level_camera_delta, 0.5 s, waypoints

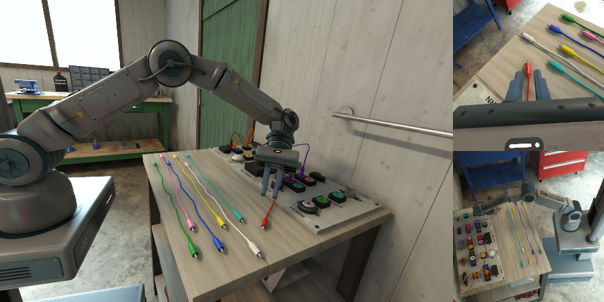R 126 250 450, -25 67 -70, -94 1 34, 18. Base. Camera 318, 2 31 95, 100 -7 0

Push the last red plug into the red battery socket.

R498510488499499500499 B500500500
